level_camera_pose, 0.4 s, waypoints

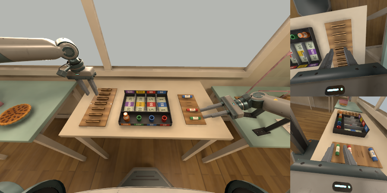R 362 509 334, -86 50 2, 2 0 100, 38. L -324 416 421, 0 100 0, -100 0 2, 44. Base. Head 0 47. Camera 585, 0 73 68, 100 0 0
R591627333414550502502500600038 L419604355500600500400500502044 B500500500 E500500

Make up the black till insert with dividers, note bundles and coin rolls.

R591635333414550502502500600038 L419604355501600500400501502044
